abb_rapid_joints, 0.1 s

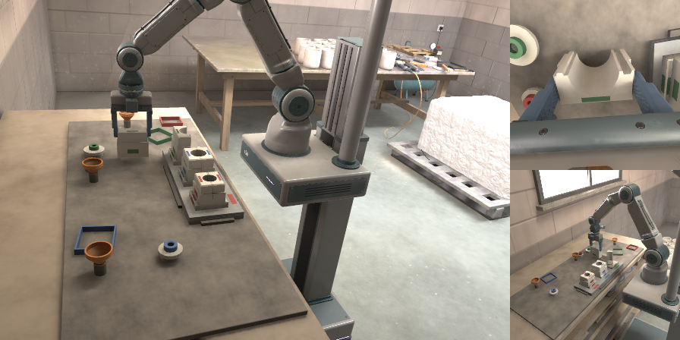R joints 9 27 0 106 0 47 88, 542 -76 105, 0 0 -100, -99 12 0, 83. Torso joints 528. Base. Camera 698 1131 614, -38 -81 -45, -92 38 10
MoveAbsJ [9.3,26.9,0.4,106.2,-0.3,46.8,88.0], vmax, fine, tool0;
g_MoveTo 83.4;
Set_torso [528.1];
Set_base [0.0,0.0,0.0];

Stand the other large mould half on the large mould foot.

MoveAbsJ [9.9,21.4,1.4,105.6,-0.7,53.0,83.0], vmax, fine, tool0;
g_MoveTo 72.1;
